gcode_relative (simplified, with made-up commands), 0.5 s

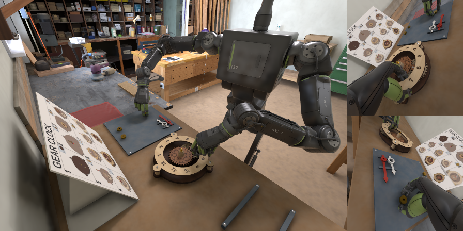R 402 -379 874, 0 1 -100, 74 67 0, 26, tips 15 26 125, 24 67 126, 7 67 125, -10 40 66, -22 39 59. L 466 46 895, 2 -1 -100, -63 78 -2, 26, tips 15 -27 124, 24 -68 125, 6 -68 125, -10 -43 56, -22 -42 51. Base. Camera 886 252 1362, -63 -55 -54, -67 75 2

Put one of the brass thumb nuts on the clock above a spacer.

T1 G91 G1 X0.0 Y0.0 Z0.0 A0.0 B0.0 C0.0 S5.3
T1 M100 (thumb) 0.5 5.9 -1.7
T1 M100 (index) -0.2 -4.7 -1.0
T1 M100 (middle) 0.0 -3.3 -0.3
T1 M100 (ring) 0.0 0.0 -1.0
T2 G91 G1 X0.0 Y0.0 Z0.0 A0.0 B0.0 C0.0 S10.2
T2 M100 (thumb) -0.2 1.8 -0.2
